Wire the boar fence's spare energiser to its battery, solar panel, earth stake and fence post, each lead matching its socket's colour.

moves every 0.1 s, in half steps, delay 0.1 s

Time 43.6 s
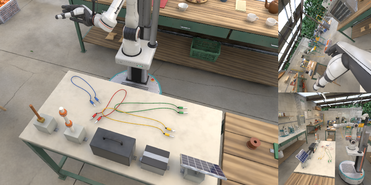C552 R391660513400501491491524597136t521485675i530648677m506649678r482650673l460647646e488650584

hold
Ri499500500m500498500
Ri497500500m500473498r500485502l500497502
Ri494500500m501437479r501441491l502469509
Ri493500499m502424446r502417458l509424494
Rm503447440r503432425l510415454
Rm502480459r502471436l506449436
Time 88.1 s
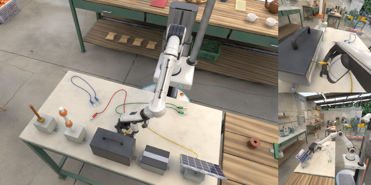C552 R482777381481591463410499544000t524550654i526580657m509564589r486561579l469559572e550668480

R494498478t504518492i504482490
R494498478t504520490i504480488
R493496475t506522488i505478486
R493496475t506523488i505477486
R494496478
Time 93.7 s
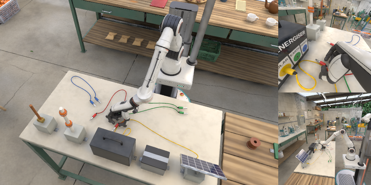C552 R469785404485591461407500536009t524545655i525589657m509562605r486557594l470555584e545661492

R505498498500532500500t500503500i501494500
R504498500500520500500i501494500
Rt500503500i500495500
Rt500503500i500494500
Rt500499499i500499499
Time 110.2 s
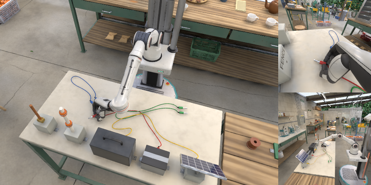C552 R433787420463591481453500588000t525550654i526580656m509562600r486557589l470556580e506692497

Rm500500496r500501496l500501497
Rm500500496r500501496l500501497
R501498503t501510496i502491495m500500496r500501496l500501497
R501482503t501513494i502487493m500500496r499501496l500501497
R507462499498498504500t501512495i502489494m500501496l500501497
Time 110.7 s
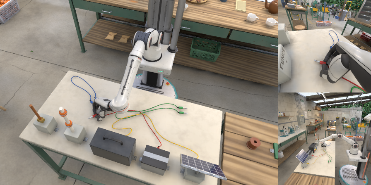C552 R433787421463591481453500588000t525551654i526580656m509562593r486558583l470558575e506692497

R527448492494494515500t501508497i501492497m500501497r499502498
R548448484492490525500t501506498i501494498m500501497r500502498
R561458481489488530500i501493497
R562472479487486529500i501494497m500501499r500502499
R562480477484484526500t501508497i501492496
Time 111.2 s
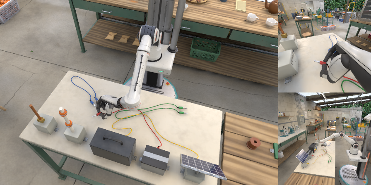C552 R442775416449581471447497584000t524551654i526580657m509564588r486560580l469559572e514684501

R565480476482482523500t502509496i502491495
R571480476481478520500t502508497i502492496
R574482475483474514500t501507497i501493497
R578486471485472509500t501508496i501492496
R582490466489470504500t502510496i502490495
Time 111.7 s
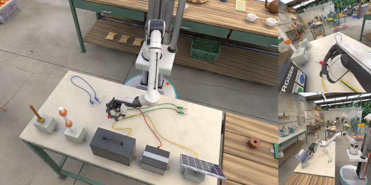C552 R461769407444564448431499572000t524551654i526580657m509564588r486561579l469559572e525677506

R586496463496468500500t502509496i502491495
R584500462502466496500t501507497i501493497
R580506461508466492500t501508496i501492496
R575508463513468490500t502510495i502491495
R571512461515468491500t502512495i502489494
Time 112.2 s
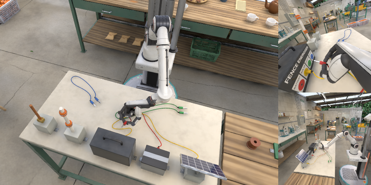C552 R485770396463565434413500549000t524551654i526580656m509564588r486561579l469559572e533673510

R560516463516472494500t502513494i502488493
R539518465511480496500t502514494i502487493
R515514470506488496500
R500506485
R496500498
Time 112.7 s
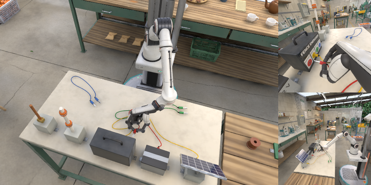C552 R497774386478573435405500532000t524551654i526580656m509564588r486561579l469559572e535675508

Rt502512494i502488494
Rt502508497i502493497l500501499
R497498501502500501500t502506498i501494498
R498500495513502506500i501494497
R496500489526504509500t501506497
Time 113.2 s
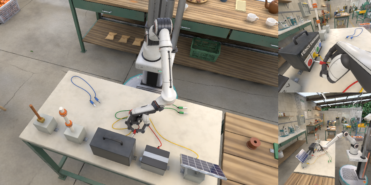C552 R497774386478574437405499532000t525551655i526580657m509564588r486561579l469560572e535675507

R497502486534506512500t501507497l501499500
R497504488534508512500t501506497
R497506488533508514500t501508496i501493496
R497504486529506513500t502510496i502491496
R497504486518504508500t502511495i502490495
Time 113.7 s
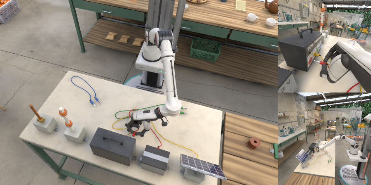C552 R495776384465586464409478534000t524551654i526580656m509564588r486561579l469559572e537688497

R495500487t502512494i502489494
R493498491t502511495
R493498491t501506497i501494497
R494498489
R496498489
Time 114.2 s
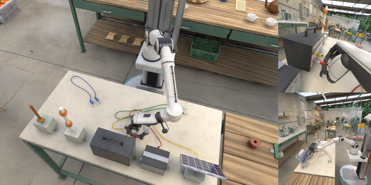C552 R494777380463587469410474534000t524550654i526580656m509564588r486561579l469559572e538696491

hold
R498496499
hold
hold
Rt501508497i501493497m500500501l500500501
R498496499t502511495i502491495
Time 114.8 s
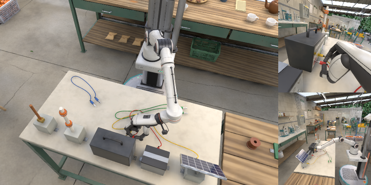C552 R494777379463587468410474534000t524550654i526580656m509564588r486561579l469559572e538698490

Ri502490495
R498496499t502512495i502489495l501500500
R497498497
R496498494
R495498491500502500500
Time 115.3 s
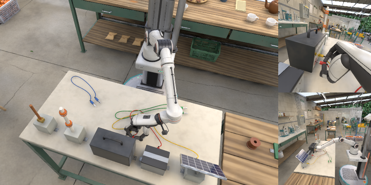C552 R493776378463587468410474534000t524551654i526580657m509564589r486562579l469559572e538699490

R495496487500506500500t502513495i502488494
R494498484500508500500t503515493i503486492
R493500482500506500500t504518492i503483491
R493498482500504500500t505520490i504481489
R490498478t505522489i504479488
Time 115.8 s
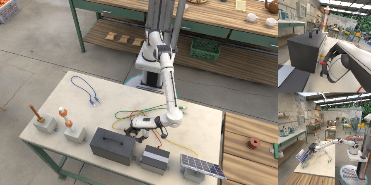C552 R493777375462588471411474538000t523552654i526580656m509564589r486562579l469559572e538708486

R488498477t506523487i505477485
R489498480
R492498488498500499500
Ri505477486
hold
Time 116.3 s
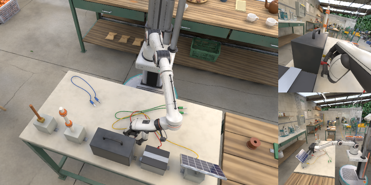C552 R492777372461588471412474540000t521552653i526580656m509564589r486562579l469559572e537715484

hold
R495498496t504512495i503487494
R498498499t501500500i500499500
R497498501502500501500t500499500i500501500
R499496502t500498500i499501500
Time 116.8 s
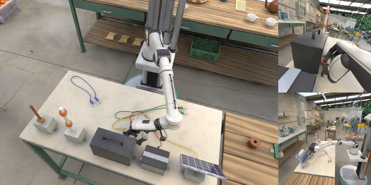C552 R492777372461587470412475540000t520552654i527580657m509564589r486562579l469559572e537714484

R507486514t500498500i499502500
R515468526502498501500t500497500i499502500
R525454539499494506500t502492500i499509499m500498506r500497504l501498504
R530452546498488510500t503494501m500497510r500498504l500498504
R533454549497484512500t503496501i499505500m500498511r500497509l501497508
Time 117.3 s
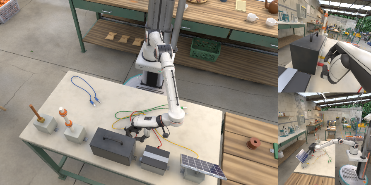C552 R495771376460586470412472537006t521547654i525585657m509564591r486561581l469559573e539703488

R534454552494482513500m500500508r500499506
R537454555493478512500m500501506l501500504
R536454559490476509500t501500500m500500503r500500503l501500502
R535454561487474505500m500500502r500500503l500500503
R536456563484470502500r500500503
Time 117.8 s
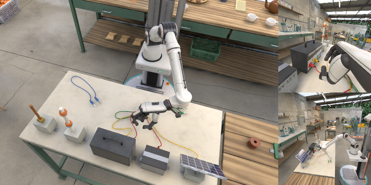C552 R505759389458579455409465522012t524543655i524591657m509562604r486558589l470556581e542677506

R536456563484470497500r500500502l500500502
R535460561483470493500r500499502l501500501
R536462559484470491500
R533464560486472487500
R534466558487470486500
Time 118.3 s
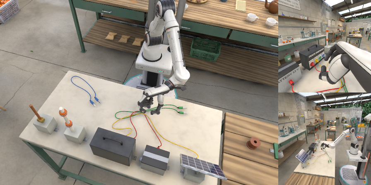C552 R516747403476571433405469500012t524543655i524591657m509562605r486557593l470556584e539658533

R536470557487470484500
R537474555490470483500
R538478553495468482500
R539484552498466484500
R539490550503466488500
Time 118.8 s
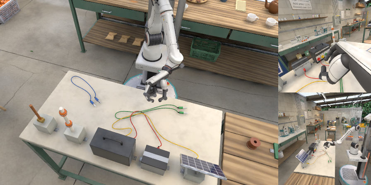C552 R528739418507564423405482476012t524543655i524591657m509562605r486557594l470556584e532651561

R539498545506464492500
R540506539508464497500
R536512533513464501500
R535518526514464504500
R532522521515466506500
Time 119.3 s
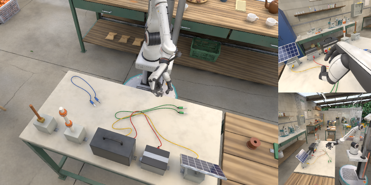C552 R541740430534567434417490446012t524543655i524591657m509562605r486557594l470556584e528651580

R530528517513466510500
R529528515512466512500
R528534512514468513500
R525532507514468513500
R524536506512468512500
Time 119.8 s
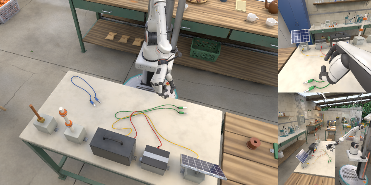C552 R551748436545577456438491422012t524543655i524591657m509562605r486557594l470556584e528651580

R523536508512468512500
R523536508510466511500
R524536504509466510500
R523538503507466509500
R522540505507466509500
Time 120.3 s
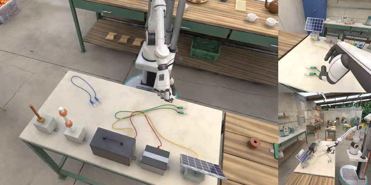C552 R558759439546586480466496406012t524543655i524591657m509562605r486557594l470556584e530650570

R523538503506466507500
R521542502506466507500
R516540503504472506500
R512536503501480503500
R506524502500490500500
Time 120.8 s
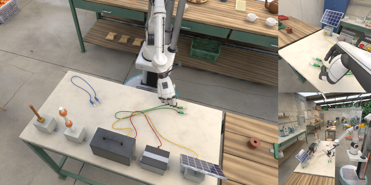C552 R563771440543590499497500400012t524543655i524591657m509562605r486557594l470556584e530651556

hold
R499498502
hold
hold
R512510497
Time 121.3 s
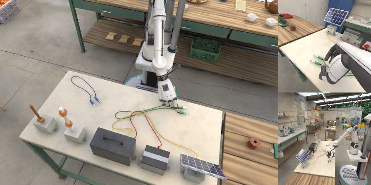C552 R564774441543591501502500400012t524543655i524591657m509562605r486557594l470556584e530652552

R532524487
R539532486502500501500
R529530493
R517524501
R508516508
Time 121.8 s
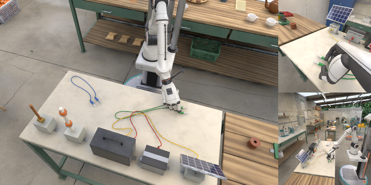C552 R571781438542591502502501400012t524543655i524591657m509562605r486557594l470556584e532653545

R502508516
R499506523
R498504525
R499506523
R499510517
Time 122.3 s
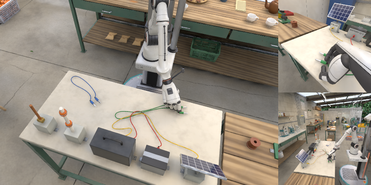C552 R572784442542591501502501400012t524543655i524591657m509562605r486557594l470556584e532653546

R498516510
R498514504
hold
hold
hold
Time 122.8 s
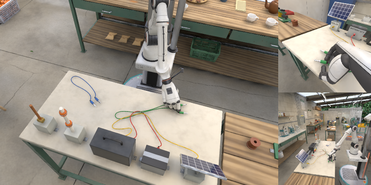C552 R572786444542591501502500400012t525543654i525590656m509562605r486557594l470556584e532653545

Rt500504500i501496500
hold
Ri501496500
Rt499502501i500496501
Rt499502501i500496501
Rt499503500i500496500
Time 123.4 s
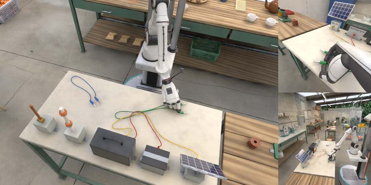C552 R572787444542591501502501400006t525547654i526586656m509562605r486557594l470556584e532653545

Rt499503500i500495500
Rt499503500i500495500
Rt499501499i500499499
Rt500504498i501496498m500500496r500501496l500500497
Rt500507497i501493496r500500496l501500496
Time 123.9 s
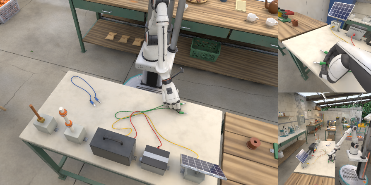C552 R572786444542591501502501400001t525549654i526581657m509562605r486557594l470556584e532653545

Rm500500495r500500496l501501496
Rt500509497i501493497m500500495r500500496l501501496
Ri501493497r500500496
Rm500500496r500501496l500501497
Ri501492497m500500496r500501496l500501497
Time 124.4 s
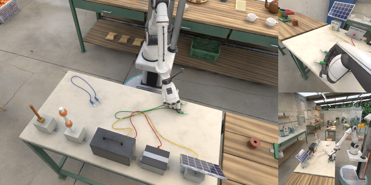C552 R572787444542591501502501400000t525550654i526580656m509562597r486557587l470557578e532653545

Rt500509497m500500496r499501496l500501497
R496486500499502497500t501514494i503488494m500500496r499501496l500501497
R492466499500504496500i503487493m500501497l500501497
R477454492501512492500t501512495i502488495m500501497r500502498l500501498
R457456484504524486500t500508497i500493497m500502498r500502498
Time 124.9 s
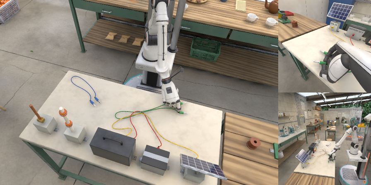C552 R572783444544590501500501400000t525550654i527580656m509562591r486559581l469559573e532653548

R444466478506530481500
R442474477505530478500t500510496i501492496r499501499
R442482479504530480500t501511495i502491495
R442486479504532480500t500509495i501492496m500500499
R442486479502532479500t500508496i501494497r500501499
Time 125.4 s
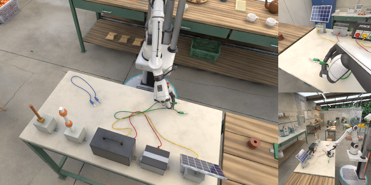C552 R559775438557582491475507403000t525550655i526580656m509564589r485560579l469559572e529652552

R442486479502532481500i501493497
R440488478503532482500t500507497i501494497
R439488476503532482500t501508496i502493496m500500501
R437488475501534483500t501510496i502491496
R436490477502534486500t501512495i502490495
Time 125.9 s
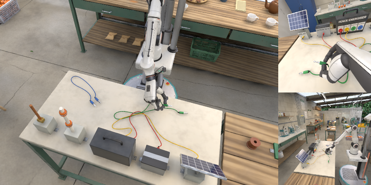C552 R543771431567570475450517415001t525550655i526580656m509564588r486561579l469559572e526652551

R434492476502534486500t501513494i502489494
R433490473502534486500t501514493i502487493
R431492472503536488500t501515493i502486493
R431492472504536491500t501515492
R431496472505536493500t501516492
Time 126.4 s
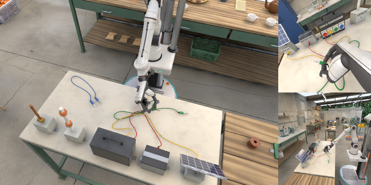C552 R525768422565561455429528435000t525551655i526579656m509564589r486561579l469559572e524653549

R430496470507538494500
R432498471506538496500
R433496469506538501500
R435498470508538501500
R437498469508538501500
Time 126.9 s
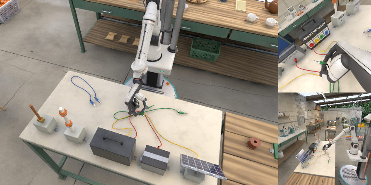C552 R505768413550561439413535464000t525551655i526579656m509564589r486561579l469559572e523654544

R437500469509538504500
R437500469508538508500
R439502469508538508500
R444504469508538508500
R444508467505536509500
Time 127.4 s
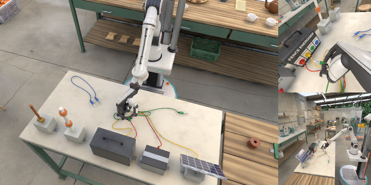C552 R487770404525567430406534499000t525551655i526579656m509564589r486561579l469559572e522658534

R447510466504534511500
R460512467503528508500
R474512469502518505500
R485508480500510504500
Rt501513494i502489495m500500499
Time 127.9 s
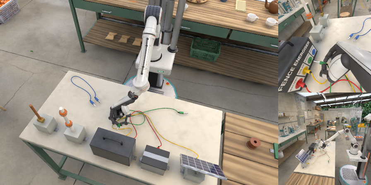C552 R473774395502571430407528526000t525551655i526579656m509564589r486561579l469559572e520665520

Rt501512494i502490495
Rt501508496i501494497
hold
hold
R495500496511500496500
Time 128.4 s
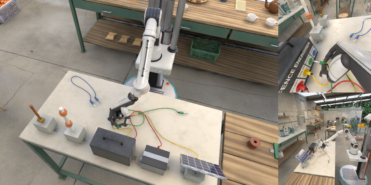C552 R472774394500571430408527527000t525551655i526580657m509564588r486561579l469559572e520666519

R493502491523502492500
R495504487528502490500i501493497m500500501
R497506488528500490500t501510495i502491496
R495506487528500490500t501512494i502490495
R495504487526500490500t501513493i502488494
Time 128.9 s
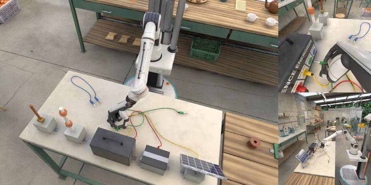C552 R472776392504583444410527533000t525551655i526580657m509564589r486561579l469559572e519671513

R495502487516500494500t501514493i502487493
R495500487505500498500t502516492i503486493
R496498489
R496496489t501512494i502490495m500500499
R496498489t500507496i500494497
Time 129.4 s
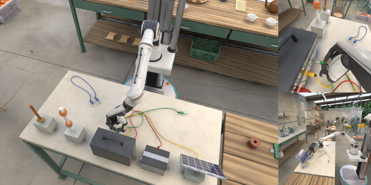C552 R471777389508589455411526537000t526551655i527579657m509564589r486561579l469559572e517678505

R496500489
hold
hold
R499496502
hold
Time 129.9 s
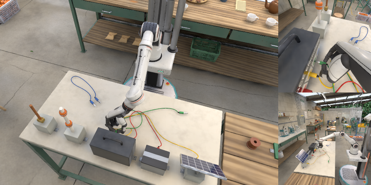C552 R470777387508589455411526537000t525550654i526580657m510564588r486561579l469559572e516680504

Rt500509496i501492497m500500501r500500501
R500498500t501512495i502490495
Ri502489495
R498498499t501513494r500501499
R497498497
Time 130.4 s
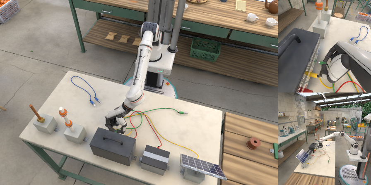C552 R470777386508589455411526537000t525551655i526580657m509564589r486561580l469559572e516680504

R498498495
R498498495
R497496492
R494496489500502500500t502515493i503486493
R494498484500504500500t502517491i503484491
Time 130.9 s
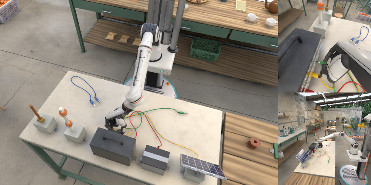C552 R469777385508589455411526537000t525551655i526580657m509564589r486562579l469559572e516682502

R494500484500504500500t503520490i504482490
R493500482t504522488i504480488
R492500479t505524487i505479488
R492500479t506525486i505478487
R491500481
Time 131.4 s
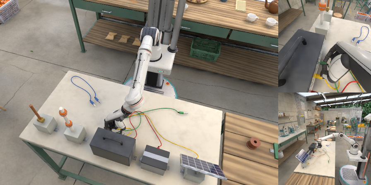C552 R468777381507589455412526539000t523551654i526579656m509564589r486562579l469559572e515686499

R493500486t505525487i505477486
hold
hold
hold
R496500494t505519491i504482490
R498498499t502506497i501493497
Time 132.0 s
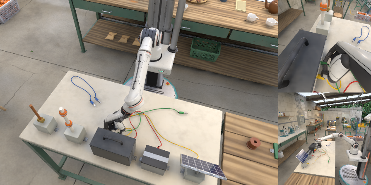C552 R468777380506589455412526540000t521552654i526579656m509564589r486562579l469559572e515688498

R500498500t500499500i500501500
R499496502t500499500
R498484514t500499500i500502500
R496470533500498500500t501498500i500502500
R489464552494490504500t501494500i499507500m500499502r500499502l500499502
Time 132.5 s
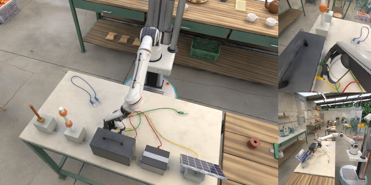C552 R467775381507589455412526539002t521549654i526581656m509564589r486562579l469559572e515686499

R479468565486484507500t502493500i499509500m500499508r500500505
R472478571481480509500t502496500m500497510r500499506l501497507
R466486573477478508500m499498510r500495507l501499504
R462494573474476504500t501500500m499500508r500497508l502497505
R459498574471476501500l501498504
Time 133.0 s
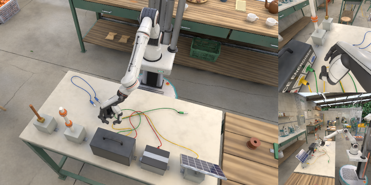C552 R461769398510581442405525519011t523543654i525590656m509561601r486557588l469557578e515667519

R457500579472476499500m500501503r500500503l501498504
R453500584472476499500r500500503
R447500588474474500500l500501502
R444502594480472502500
R443502595487468505500l500501501
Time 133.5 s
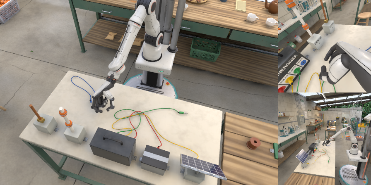C552 R449768419526564428404526489012t524543654i525591656m509562605r486557594l470555583e511658538

R448504591496466509500
R450504585503468514500
R457502573509470519500
R463502565512472523500
R468500554514474523500
